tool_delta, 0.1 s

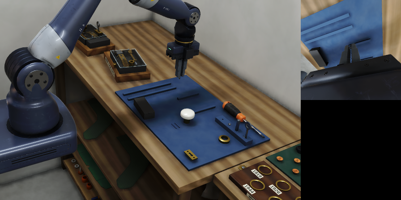R 153 654 1241, 0 100 -1, 87 0 49, 7. Base. Camera 755, 4 53 85, 100 -7 0

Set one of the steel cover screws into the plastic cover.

R565488500500501457493 B500500500
